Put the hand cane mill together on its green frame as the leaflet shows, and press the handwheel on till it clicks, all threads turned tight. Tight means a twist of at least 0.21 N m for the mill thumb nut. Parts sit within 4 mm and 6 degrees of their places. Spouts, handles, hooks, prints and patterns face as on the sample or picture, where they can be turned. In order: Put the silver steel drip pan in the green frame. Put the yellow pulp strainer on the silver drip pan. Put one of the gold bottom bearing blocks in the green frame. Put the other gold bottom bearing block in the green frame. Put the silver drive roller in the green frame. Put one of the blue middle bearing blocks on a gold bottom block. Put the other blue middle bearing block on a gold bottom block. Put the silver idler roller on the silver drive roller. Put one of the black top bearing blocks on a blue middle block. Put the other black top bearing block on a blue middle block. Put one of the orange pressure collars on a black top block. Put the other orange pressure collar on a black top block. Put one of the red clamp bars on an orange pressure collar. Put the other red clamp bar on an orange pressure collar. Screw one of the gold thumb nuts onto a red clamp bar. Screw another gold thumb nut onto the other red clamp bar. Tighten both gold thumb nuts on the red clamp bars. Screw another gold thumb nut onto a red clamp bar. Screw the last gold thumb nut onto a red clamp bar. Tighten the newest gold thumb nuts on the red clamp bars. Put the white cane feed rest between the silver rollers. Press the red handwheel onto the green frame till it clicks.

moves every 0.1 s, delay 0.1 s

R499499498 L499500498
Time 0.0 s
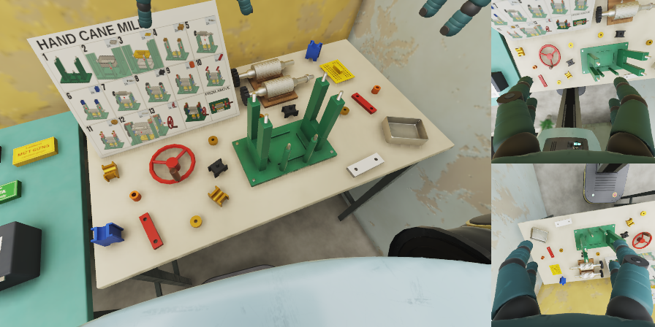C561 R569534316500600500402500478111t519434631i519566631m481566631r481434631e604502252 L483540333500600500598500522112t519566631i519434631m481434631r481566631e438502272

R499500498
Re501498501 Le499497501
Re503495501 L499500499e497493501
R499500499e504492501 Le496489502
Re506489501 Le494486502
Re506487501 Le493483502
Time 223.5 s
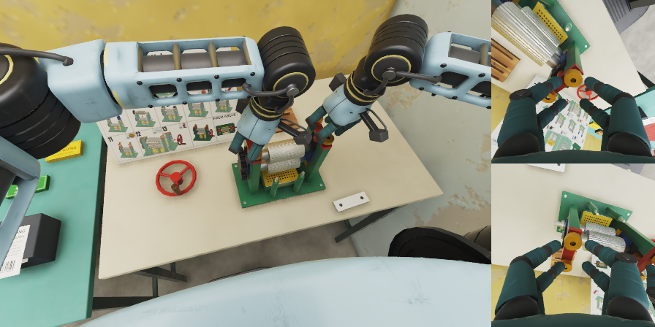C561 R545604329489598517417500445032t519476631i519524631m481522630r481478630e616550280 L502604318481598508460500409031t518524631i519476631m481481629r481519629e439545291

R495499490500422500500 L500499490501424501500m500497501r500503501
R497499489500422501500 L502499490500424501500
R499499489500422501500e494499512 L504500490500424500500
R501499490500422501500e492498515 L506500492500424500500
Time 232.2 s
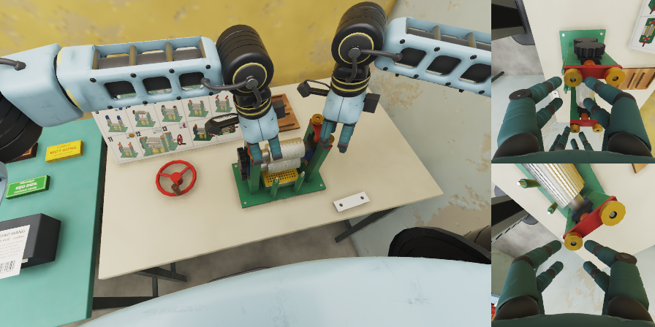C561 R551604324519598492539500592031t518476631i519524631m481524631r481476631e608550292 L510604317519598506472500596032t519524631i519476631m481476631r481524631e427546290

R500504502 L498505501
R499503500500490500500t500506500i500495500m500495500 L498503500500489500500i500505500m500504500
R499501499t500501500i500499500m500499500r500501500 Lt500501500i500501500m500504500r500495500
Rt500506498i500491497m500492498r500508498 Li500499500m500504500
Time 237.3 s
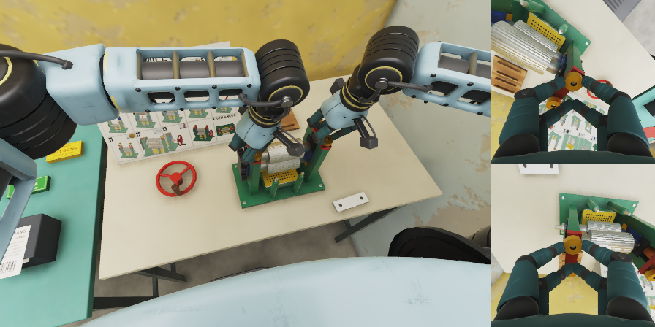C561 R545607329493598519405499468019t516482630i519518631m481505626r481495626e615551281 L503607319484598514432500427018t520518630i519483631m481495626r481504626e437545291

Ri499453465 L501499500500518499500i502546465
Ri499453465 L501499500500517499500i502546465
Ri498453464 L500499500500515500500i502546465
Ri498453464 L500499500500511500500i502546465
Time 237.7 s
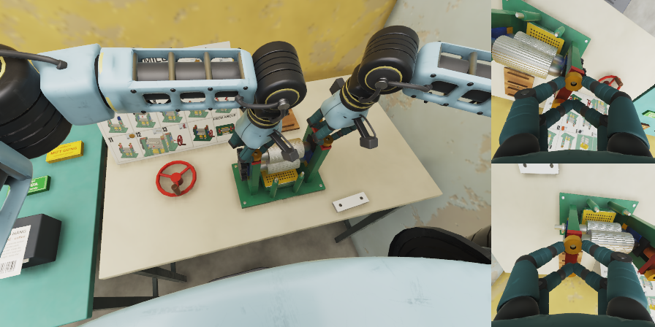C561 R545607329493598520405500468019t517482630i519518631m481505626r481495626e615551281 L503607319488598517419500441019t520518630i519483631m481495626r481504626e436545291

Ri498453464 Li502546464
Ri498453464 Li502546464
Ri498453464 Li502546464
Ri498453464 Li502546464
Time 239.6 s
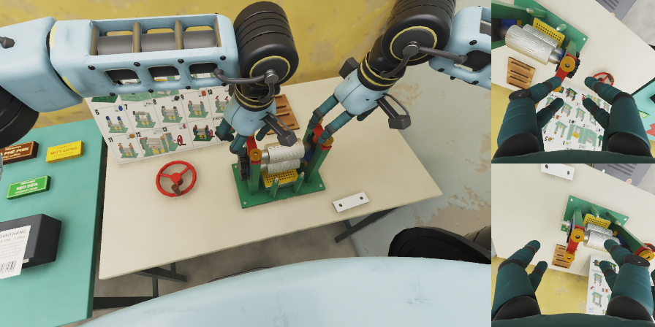C561 R548594327494598517418505443101t519440632i519558632m481556633r481444633e616549279 L498594318490598517430505429032t519524631i519476631m481477631r481523631e430540290

R521499482496439489500 L452496482501442490500r500501500
R522505481495438490500r500498499 L451500482500440490500t500501500
R522508481495438492500 L451502482500439491500
R522510481494438493500e507502481 L452503481500439491500
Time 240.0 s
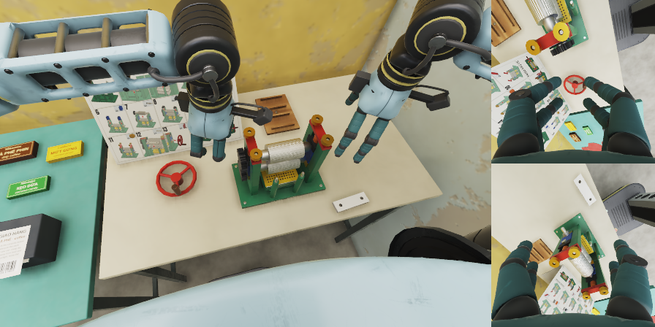C561 R556593321497600509474507404111t519434631i519566631m481566631r481434631e619548273 L483592313493599513488512401032t519524631i519476631m481476631r481524631e415540286

R522512481494438495500e506503481 L452503481499439492500
R522513482494438496500e506504482 L451503481499438493500
R521515482493438497500 L451503481498438494500
R521518482493438498500 L451503481498438494500
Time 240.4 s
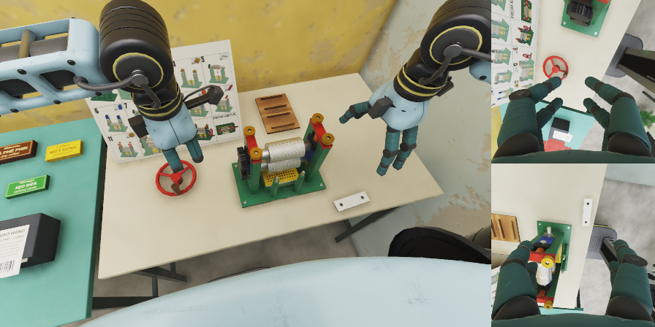C561 R563596315499600500543500410111t518434631i519566631m481566631r481434631e621548266 L467592307496600508555509417032t519524631i519476631m481476631r481524631e400541278

R521522482492438500500 L452503481498439495500
R522527482492438501500 L452503481497439496500
R522536481492438503500 L454503483497442497500
R522548481492439504500e503503487 L459502484497448497500
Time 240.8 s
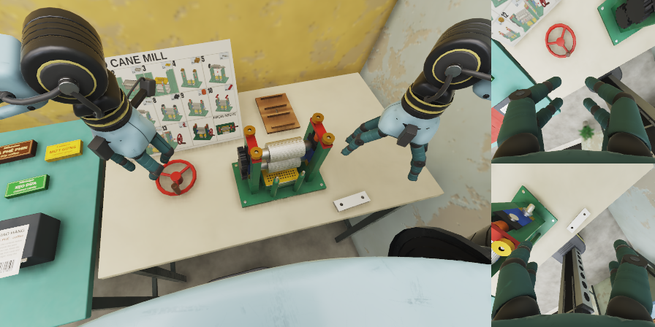C561 R571604309502600491591495459111t518434631i519566631m481566631r481434631e623547260 L452593302498600504596503471032t519524631i519476631m481476631r481524631e387543266

R520559483492445504500e502506495 L467502487497458498500
R516569486493454504500e499507506 L476501490498470499500
R512574490495467503500e498506516 L485501494498481500500
R507574493497480502500e495508523
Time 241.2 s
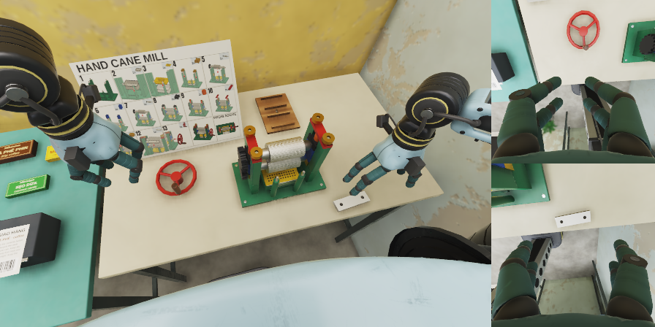C561 R577624305505599484598498518111t518434631i519566631m481566631r481434631e623549258 L442593298500600501599500516032t519524631i519476631m481476631r481524631e379544255

R503565496499490501500
R501550497
R500535498
R500523498
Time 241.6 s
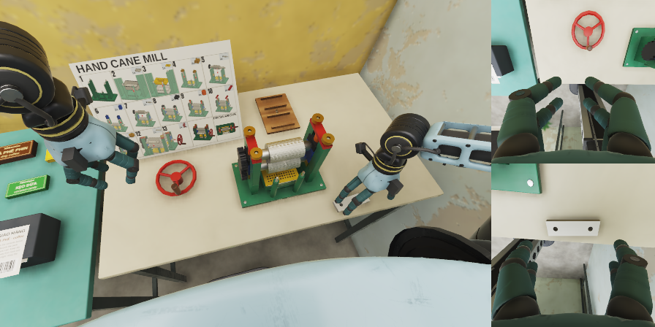C561 R578645303506598482595500531111t518434631i519566631m481566631r481434631e622552265 L440594298500600500598500522032t519524631i519476631m481476631r481524631e379545253

R500514499
R499508499
R499503499
hold
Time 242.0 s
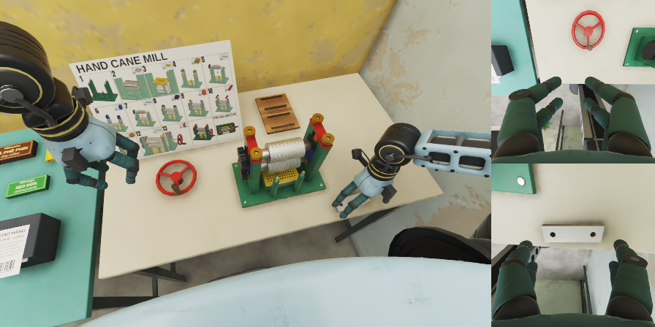C561 R578650303505598483595500531111t518434631i519566631m481566631r481434631e621553268 L440594298500600500598500522032t519524631i519476631m481476631r481524631e379545253

R500499499
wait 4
R500500500
hold
hold
R500499499
hold
hold
R500505499
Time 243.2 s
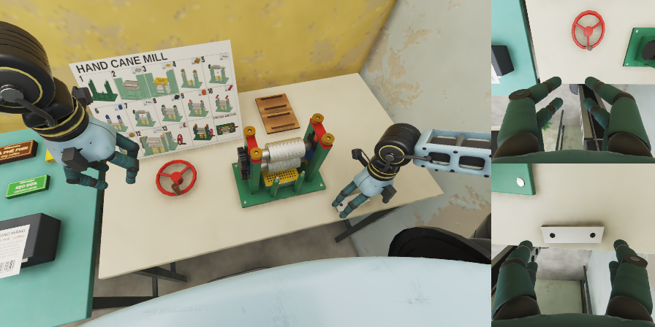C561 R578650303505598483595500531111t518434631i519566631m481566631r481434631e621553268 L440594298500600500598500522032t519524631i519476631m481476631r481524631e379545253

R500511499
R500518498
R499520498501501500500t500505500i500495500m500495500r500505500
R499518499
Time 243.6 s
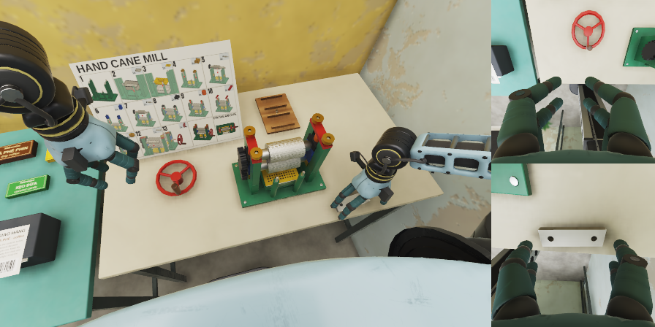C561 R579653303505598483595500531111t518434631i519566631m481566631r481434631e620554270 L440594298500600500598500522032t519524631i519476631m481476631r481524631e379545253

R499513499r500505500
R500508499t500504500i500496500m500496500r500504500
Rt500501500i500499500m500501500r500501500
Rt500511502i500483503m500483503r500518503
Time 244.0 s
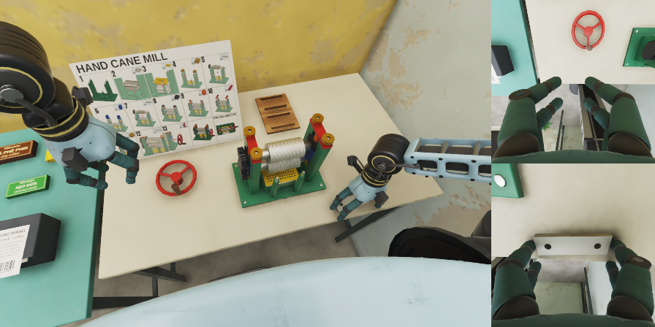C561 R578659303505598484595500530104t518440631i519561632m481560632r481441631e619556272 L440594298500600500598500522032t519524631i519476631m481476631r481524631e379545253

Rt500525503i500461502m500462502r500538501
R500500499t500535501i500447497m500448496r500551495
Rt500530501i500453498m500464495r500536495 L500500499
Rt500529499i500458497m500486495r500514495
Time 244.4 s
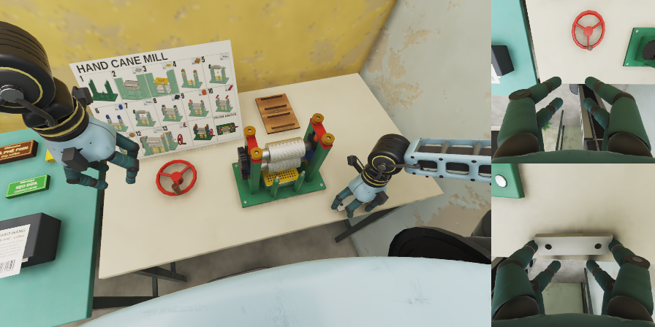C561 R578658303505599484595500530097t518444632i519558632m481521633r481480632e620556272 L440594298500600500598500522032t519524631i519476631m481476631r481524631e379545253

R500500499t500521500i500469499m500512500r500488501
R500495499t500516500i500476500m500522502r500478503
R500486499t500512501i500480501m500523502r500477503
R499470499t500509501i500483502m500519501r500481501
